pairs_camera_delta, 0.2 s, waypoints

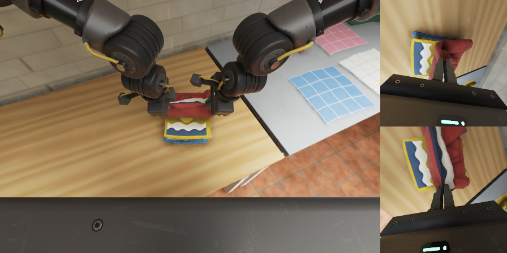R 62 -73 585, -25 15 96, -2 -99 15, 5. L -78 -72 590, 9 15 98, -1 -99 15, 5. Base. Head 0 60. Camera 638, 0 -50 -87

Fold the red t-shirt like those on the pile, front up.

R: position x=-1 y=-23 z=-7 rotation rx=-2.0 ry=+0.0 rz=+0.0 grip=-1 | L: position x=-1 y=-23 z=-7 rotation rx=-2.0 ry=+0.0 rz=+0.0 grip=-1 | base forward=+0 left=+0 turn_left=+0.0 | head pan=-0.2 tilt=-0.1
